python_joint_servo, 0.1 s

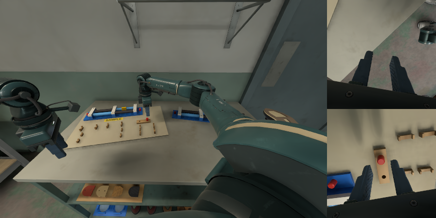R joints 84 42 -83 61 -95 91 135, 582 -335 884, -1 1 -100, -91 42 1, 32. L joints 120 15 -120 86 -59 73 139, 486 58 970, 0 1 -100, -99 16 0, 30. Torso joints 341. Base. Head -40 34. Camera 97 -57 1287, 63 -53 -56, -65 -76 0
right.servo_j([1.466, 0.725, -1.451, 1.073, -1.652, 1.582, 2.352])
right.gripper.move(0.032)
left.servo_j([2.086, 0.266, -2.097, 1.505, -1.031, 1.280, 2.432])
left.gripper.move(0.030)
torso.move(0.341)
base.move(0.000, 0.000, 0.000)
head.move(-0.701, 0.600)

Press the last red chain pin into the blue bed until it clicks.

right.servo_j([1.466, 0.717, -1.450, 1.068, -1.654, 1.579, 2.359])
head.move(-0.700, 0.600)
